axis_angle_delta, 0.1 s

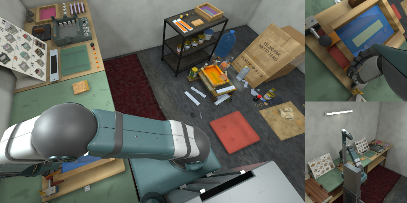R 212 567 72, -9 60 -80, 12 -79 -60, 15, tips 16 34 123, 24 64 125, 7 65 125. Base. Camera 3 149 766, 47 -18 -87, -35 -94 0

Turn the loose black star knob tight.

position: -0.2 0.1 -0.1; rotation: -0.03 0.01 -1.00 10.5; gripper: 0.1; thumb: 0.1 0.2 -0.1; index: -0.1 -0.3 -0.1; middle: 0.0 -0.4 -0.1
base: 0.0 0.0 0.0
